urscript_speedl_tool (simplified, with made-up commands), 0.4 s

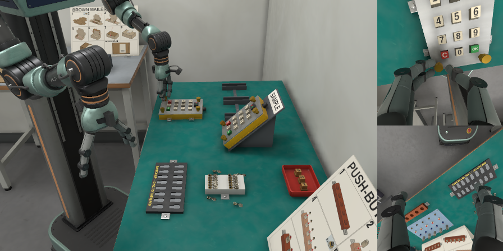R -219 477 628, 0 100 0, 61 0 79, 126, tips 0 -75 146, 12 74 147, -12 74 147. L -128 622 1226, 0 100 0, -30 0 -95, 19, tips 0 19 145, 12 -17 146, -12 -18 147. Base. Camera 679, -2 54 84, 100 4 0

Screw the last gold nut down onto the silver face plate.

right: speedl(in_tool([0.000, 0.000, 0.000, 0.00, 0.00, 0.00]), a=5)
right: rq_move(0)
right: set_thumb([0.000, 0.000, 0.000])
right: set_index([0.000, 0.000, 0.000])
right: set_middle([0.000, 0.000, 0.000])
left: speedl(in_tool([0.002, -0.002, 0.005, 0.00, 0.01, -1.62]), a=5)
left: rq_move(216)
left: set_thumb([0.000, 0.000, 0.000])
left: set_index([0.000, 0.000, 0.000])
left: set_middle([0.000, 0.000, 0.000])
set_base([0.000, 0.000, 0.000])
